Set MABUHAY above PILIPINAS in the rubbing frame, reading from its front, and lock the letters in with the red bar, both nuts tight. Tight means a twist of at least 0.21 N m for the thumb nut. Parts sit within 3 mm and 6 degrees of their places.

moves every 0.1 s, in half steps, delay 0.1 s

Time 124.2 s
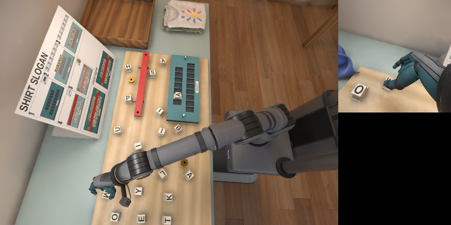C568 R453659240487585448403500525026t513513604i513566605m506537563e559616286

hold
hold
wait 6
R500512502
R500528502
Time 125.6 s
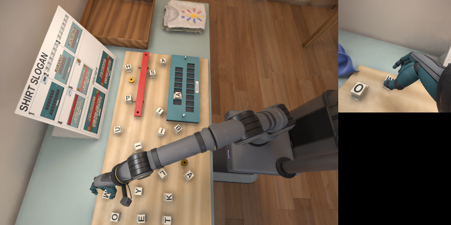C568 R453663240487585448403500525026t513513604i513566605m506537563e559616286

hold
hold
hold
R500470500
R500446500
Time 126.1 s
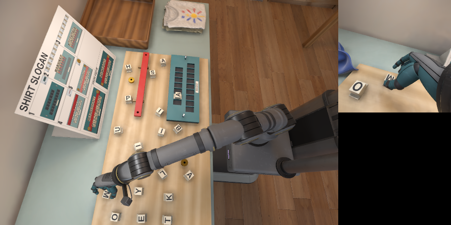C568 R453665240487585448403500525026t513513604i513566605m506537563e559616286

R500446502
hold
hold
hold
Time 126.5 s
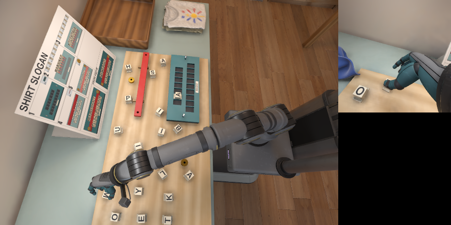C568 R453657240487585448403500525026t513513604i513566605m506537563e560615286

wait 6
R500512502
R500528502
R500538502
R500538500
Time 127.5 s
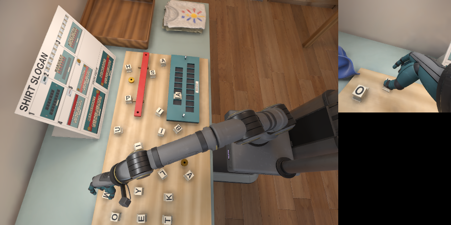C568 R453660240487585448403500525026t513513604i513566605m506537563e559615286

R500524500
hold
R500502502
hold
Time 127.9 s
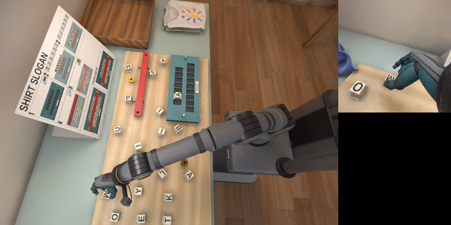C568 R453665240487585448403500525026t513513604i513566605m506537563e559616286

hold
R500470502
R500446502
R500448502
R502472502
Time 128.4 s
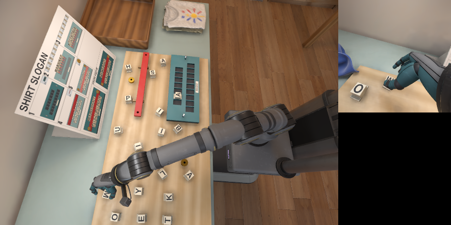C568 R453659240487585448403500525026t513513604i513566605m506537563e560615286

hold
hold
hold
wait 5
R500512502
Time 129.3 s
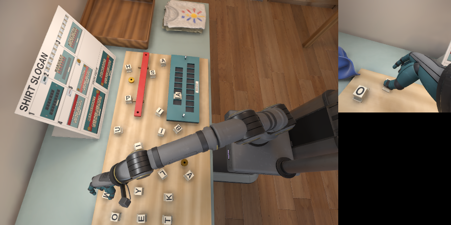C568 R454657240487585448403500525026t513513604i513566605m506537563e560615286

R500528502
R500538502
R500538502
R500524502
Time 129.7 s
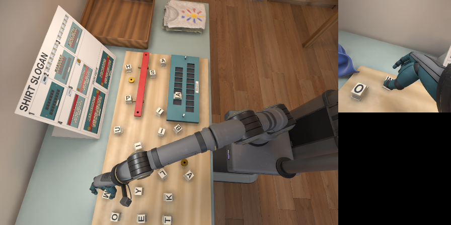C568 R453663240487585448403500525026t513513604i513566605m506537563e559616286

R500512502
hold
hold
R500470500
R500446500
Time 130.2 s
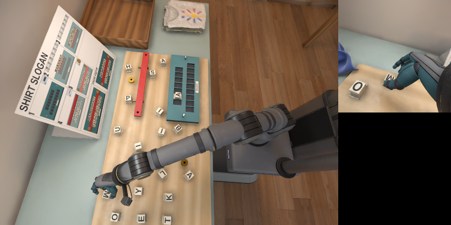C568 R453665240487585448403500525026t513513604i513566605m506537563e559616286

R500446502
R500472502
hold
hold
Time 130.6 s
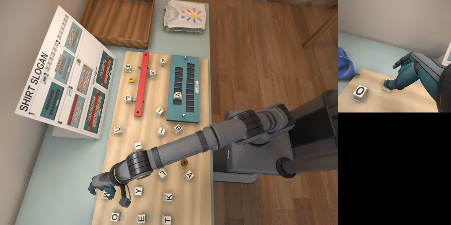C568 R453657240487585448403500525026t513513604i513566605m506537563e560615286

hold
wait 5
R500512502
R500528502
R500538502
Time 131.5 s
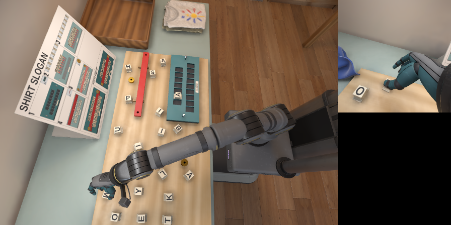C568 R453659240487585448403500525026t513513604i513566605m506537563e560615286

R500538502
R500524502
R500512502
hold
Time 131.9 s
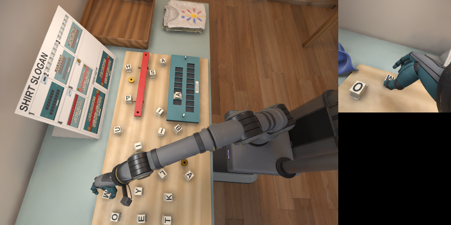C568 R453665240487585448403500525026t513513604i513566605m506537563e559616286

hold
hold
R500470502
R500446502
R500446502
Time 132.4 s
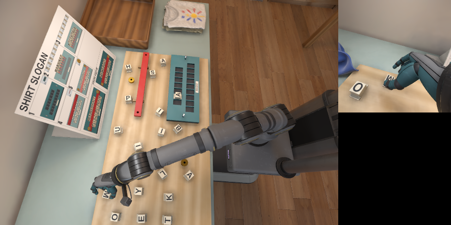C568 R453661240487585448403500525026t513513604i513566605m506537563e559615286

hold
hold
hold
hold
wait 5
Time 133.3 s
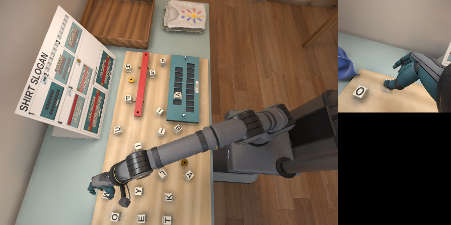C568 R453657240487585448403500525026t513513604i513566605m506537563e560615286

R500512502
R500528502
R500538502
R500538500
R500524500
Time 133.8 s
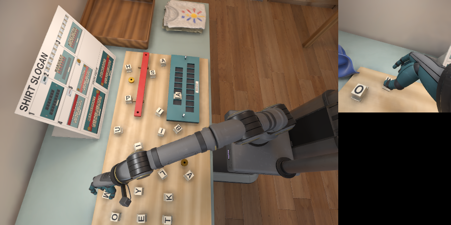C568 R453662240487585448403500525026t513513604i513566605m506537563e559616286

hold
R502502502
hold
hold
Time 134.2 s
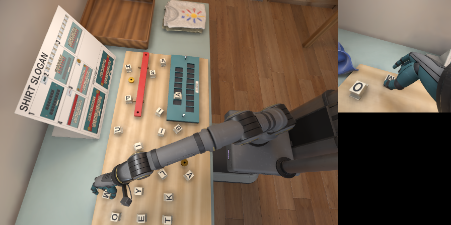C568 R453665240487585448403500525026t513513604i513566605m506537563e559616286

R500470502
R500446502
R500446502
hold
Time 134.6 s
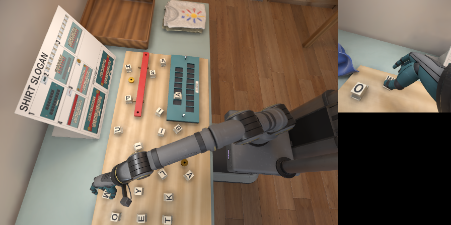C568 R453661240487585448403500525026t513513604i513566605m506537563e560615286

hold
hold
hold
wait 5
R500512502
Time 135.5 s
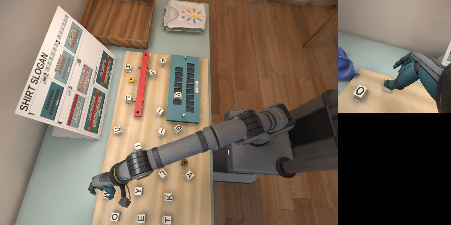C568 R453657240487585448403500525026t513513604i513566605m506537563e560615286

R500528502
R500538502
R500538502
R500524502
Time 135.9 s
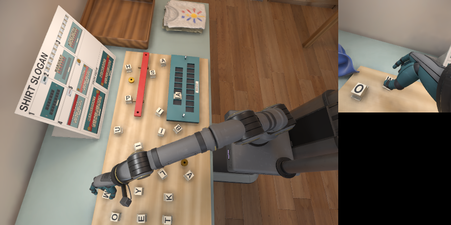C568 R453663240487585448403500525026t513513604i513566605m506537563e559616286

R500512502
hold
hold
hold
R500470502
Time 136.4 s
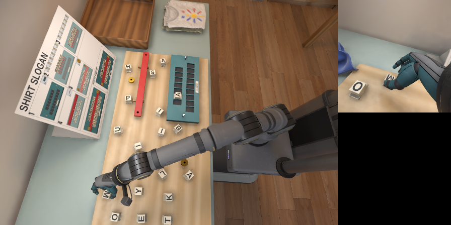C568 R453665240487585448403500525026t513513604i513566605m506537563e559616286

R500446502
R500446502
hold
hold
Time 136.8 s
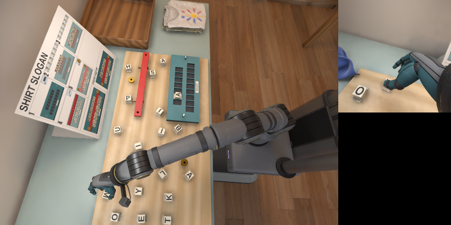C568 R453658240487585448403500525026t513513604i513566605m506537563e560615286

hold
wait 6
R500512502
R500528502
R500538500
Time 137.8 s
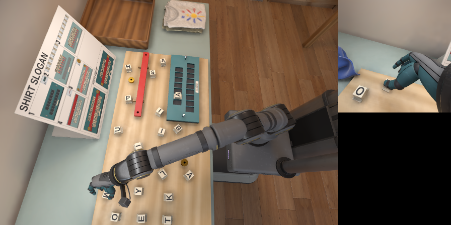C568 R453658240487585448403500525026t513513604i513566605m506537563e560615286

R500538500
R500524500
R500512502
hold
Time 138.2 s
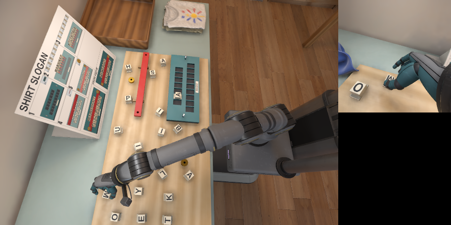C568 R453665240487585448403500525026t513513604i513566605m506537563e559616286

hold
hold
R500470502
R500446502
R500446502
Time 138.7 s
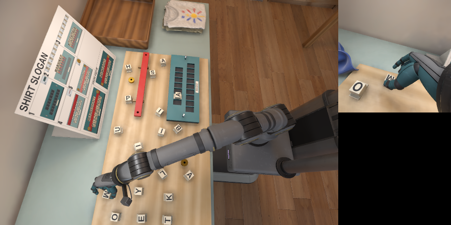C568 R453662240487585448403500525026t513513604i513566605m506537563e559615286

hold
hold
hold
hold
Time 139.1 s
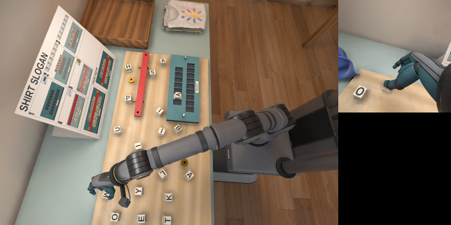C568 R453657240487585448403500525026t513513604i513566605m506537563e560615286

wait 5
R500512502
R500528502
R500538502
R500538502
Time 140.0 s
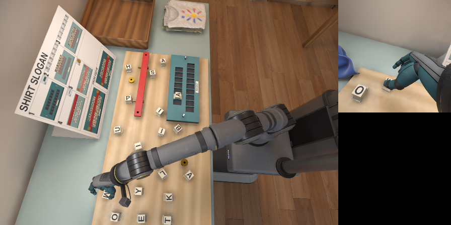C568 R453661240487585448403500525026t513513604i513566605m506537563e559616286

R500524502
R500512502
hold
hold
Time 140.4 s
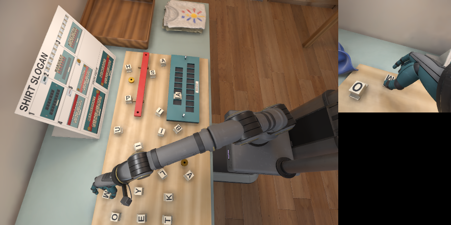C568 R453665240487585448403500525026t513513604i513566605m506537563e559616286

hold
R500470500
R500446500
R502448502
R502472502
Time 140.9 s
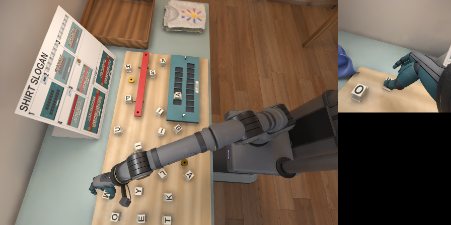C568 R453658240487585448403500525026t513513604i513566605m506537563e560615286

hold
hold
hold
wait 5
R500512502
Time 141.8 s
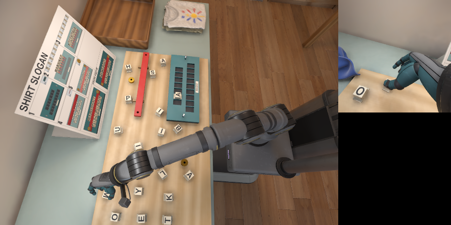C568 R453657240487585448403500525026t513513604i513566605m506537563e560615286

R500528502
R500538502
R500538502
R500524502
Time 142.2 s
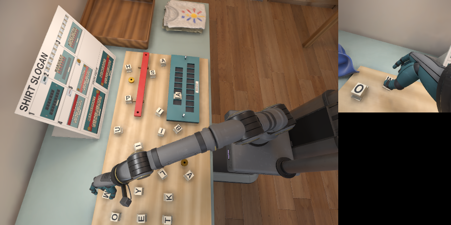C568 R453663240487585448403500525026t513513604i513566605m506537563e559616286

R500512502
hold
hold
hold
R500470502
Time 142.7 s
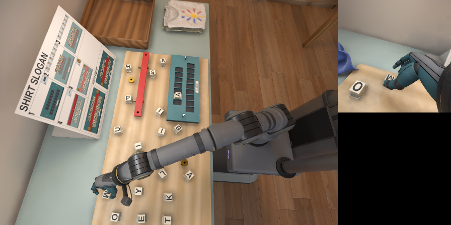C568 R453665240487585448403500525026t513513604i513566605m506537563e559616286

R500446502
R500446502
hold
hold
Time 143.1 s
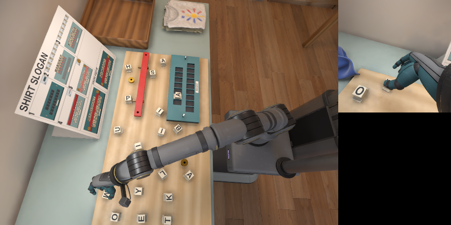C568 R453657240487585448403500525026t513513604i513566605m506537563e560615286

hold
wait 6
R500512502
R500528502
R500538500
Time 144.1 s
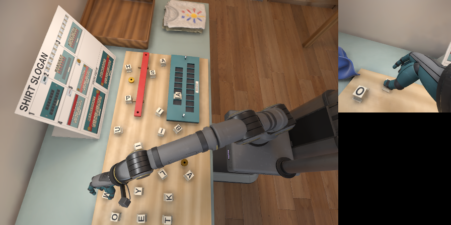C568 R453659240487585448403500525026t513513604i513566605m506537563e560615286

R500538500
R500524500
R500512502
hold
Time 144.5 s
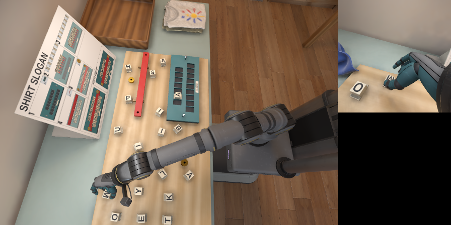C568 R453665240487585448403500525026t513513604i513566605m506537563e559616286

hold
hold
R500470502
R500446502
R500448502
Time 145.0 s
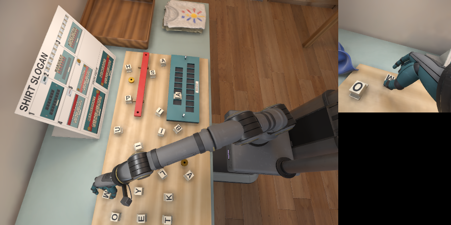C568 R453664240487585448403500525026t513513604i513566605m506537563e559616286

R500472502
hold
hold
hold
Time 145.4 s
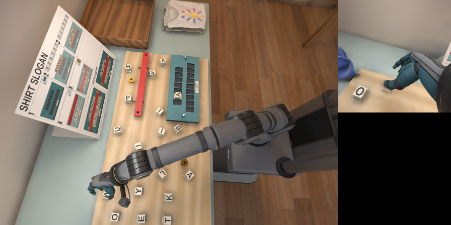C568 R453657240487585448403500525026t513513604i513566605m506537563e560615286

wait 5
R500512502
R500528502
R500538502
R500538502
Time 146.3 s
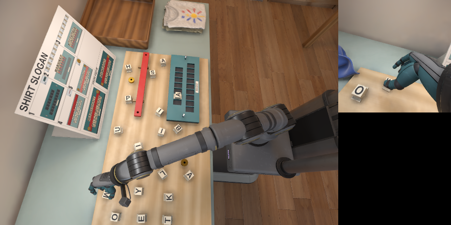C568 R453661240487585448403500525026t513513604i513566605m506537563e559615286

R500524502
hold
R502502500
hold
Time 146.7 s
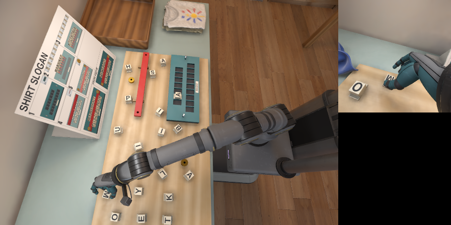C568 R453665240487585448403500525026t513513604i513566605m506537563e559616286

hold
R500470502
R500446502
R500446502
